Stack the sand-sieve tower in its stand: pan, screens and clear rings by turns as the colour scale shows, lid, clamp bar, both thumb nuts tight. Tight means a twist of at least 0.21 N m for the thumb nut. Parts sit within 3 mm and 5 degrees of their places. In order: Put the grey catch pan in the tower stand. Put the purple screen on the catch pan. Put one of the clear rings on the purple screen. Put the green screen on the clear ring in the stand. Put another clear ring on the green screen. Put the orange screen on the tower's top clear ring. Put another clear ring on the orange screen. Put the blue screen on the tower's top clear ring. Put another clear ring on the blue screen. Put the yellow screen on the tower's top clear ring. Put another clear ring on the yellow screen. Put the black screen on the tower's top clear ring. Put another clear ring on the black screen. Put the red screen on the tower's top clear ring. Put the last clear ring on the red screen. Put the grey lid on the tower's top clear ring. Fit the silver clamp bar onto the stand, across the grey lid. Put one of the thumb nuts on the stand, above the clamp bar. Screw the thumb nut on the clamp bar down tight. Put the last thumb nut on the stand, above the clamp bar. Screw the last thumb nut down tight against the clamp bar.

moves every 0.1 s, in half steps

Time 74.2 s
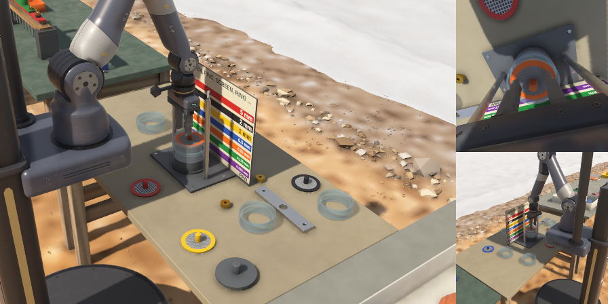C533 R474709607501600500441500581044e453570591

R413502510501500502540
R406516530500500500540
R411524546500500500540
R426528563501502502539
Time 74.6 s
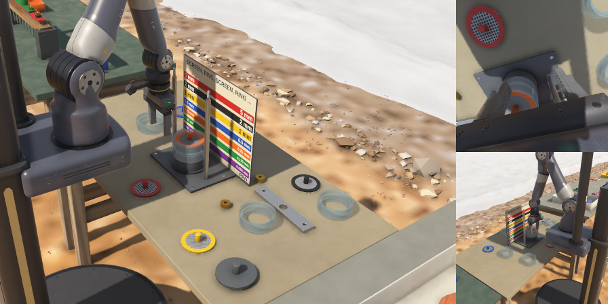C533 R455712612501600500441500581080e445570600

R444530578
R461530591
R474530597
R485528600
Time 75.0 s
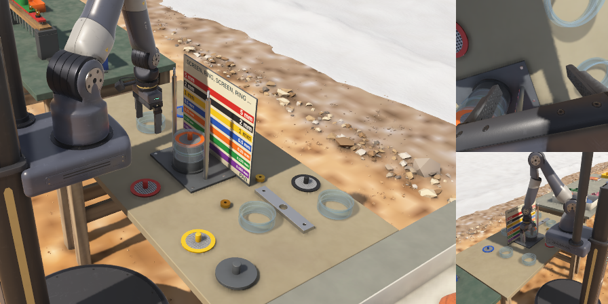C533 R445718631500600500442500581110e438577615

R489528599
R491528598
R493528597
R494526592
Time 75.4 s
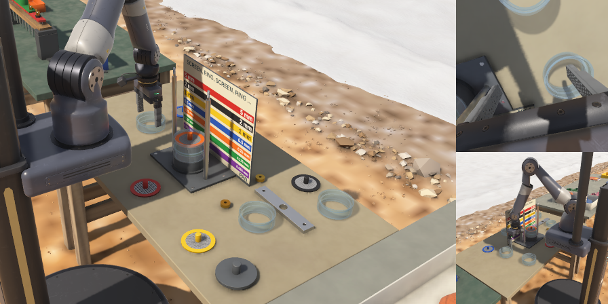C533 R443725653500600500442500581110e434586626

R495522582
R497518569
R498514552
R499508533
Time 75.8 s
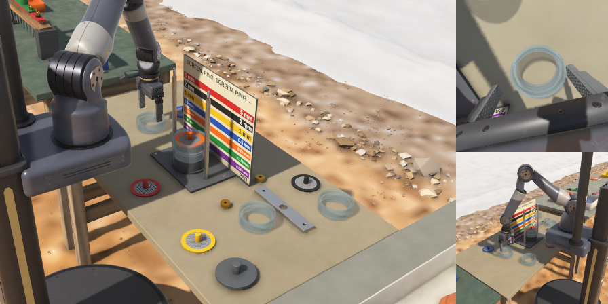C533 R443729668500600500442500581110e433594633

R499502514500500500500
hold
hold
hold
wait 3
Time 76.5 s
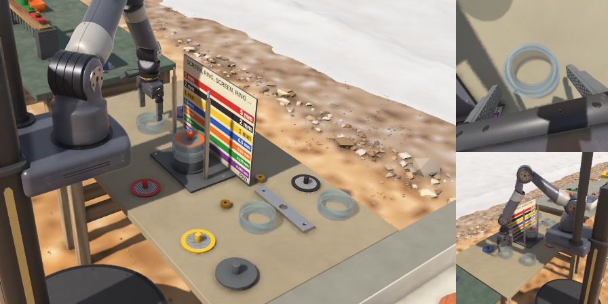C533 R442730671500600500442500581110e432595634

R501498497
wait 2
R501508497
R500518496
R501530497
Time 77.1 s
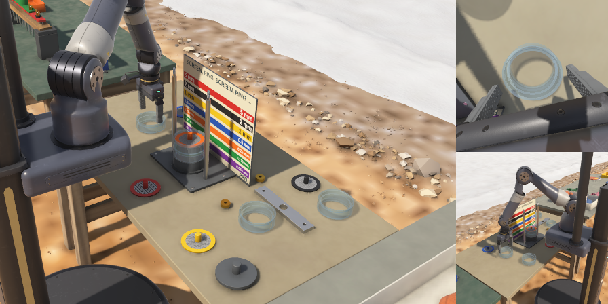C533 R443733670500600500442500581110e433597635

R501536497
R501532497
R499524498
R499514498
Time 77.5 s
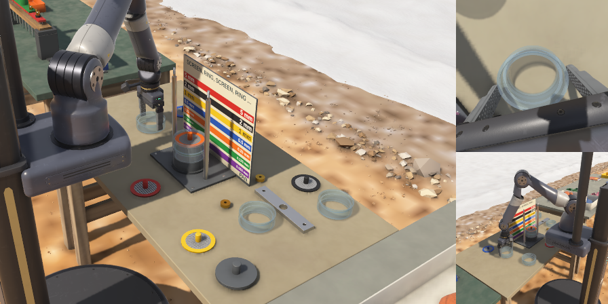C533 R442739670500600500442500581110e434602638

R500506500
hold
hold
R501498497500500500482
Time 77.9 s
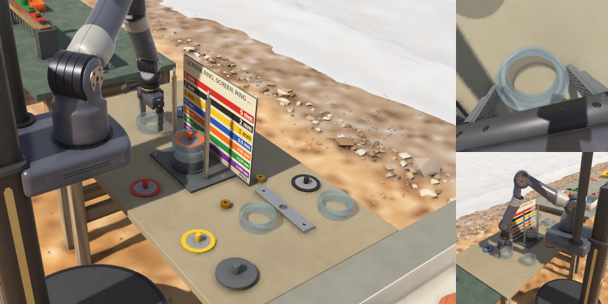C533 R443740670500600500442500581110e434603638

hold
hold
hold
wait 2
R501472490
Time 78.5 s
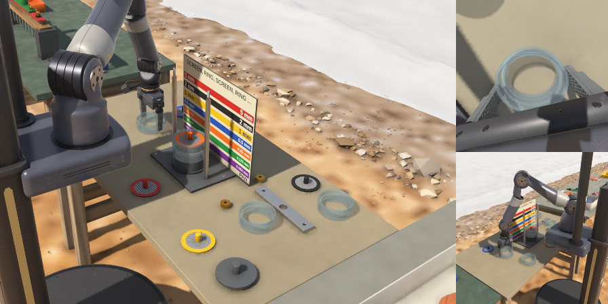C533 R443740670500600500442500581104e434603638

R500448477
R501438451
R503440426
R503444412
